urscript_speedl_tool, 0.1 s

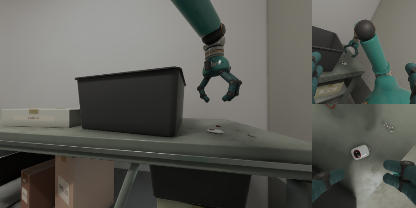R 214 -18 375, 5 100 0, 47 -2 -88, 56, tips 0 -37 136, 12 36 137, -12 36 137. L -207 -299 2, 78 7 62, 59 -41 -69, 126, tips 0 75 145, 12 -74 147, -12 -74 147. Camera 101, 0 -1 100, 100 0 0

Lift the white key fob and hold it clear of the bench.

speedl(in_tool([0.028, -0.019, 0.080, 0.11, -0.05, -0.67]), a=5) # right
rq_move(141) # right
set_thumb([0.000, 0.000, 0.000]) # right
set_index([0.000, 0.000, 0.000]) # right
set_middle([0.000, 0.000, 0.000]) # right
speedl(in_tool([0.000, 0.000, 0.000, 0.00, 0.00, 0.00]), a=5) # left
rq_move(0) # left
set_thumb([0.000, 0.000, 0.000]) # left
set_index([0.000, 0.000, 0.000]) # left
set_middle([0.000, 0.000, 0.000]) # left
